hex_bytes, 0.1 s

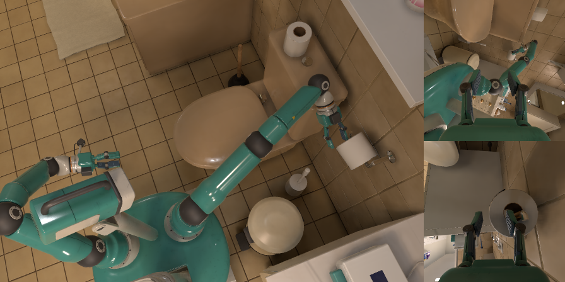R 399 1253 441, 38 67 -63, 87 -4 49, 48. L -422 1274 386, 93 31 20, 26 -93 24, 55. Camera 2010, -5 94 34, 100 5 0

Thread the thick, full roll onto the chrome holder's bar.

7E074E74B7FB82C7FF8018008008008008008006C1
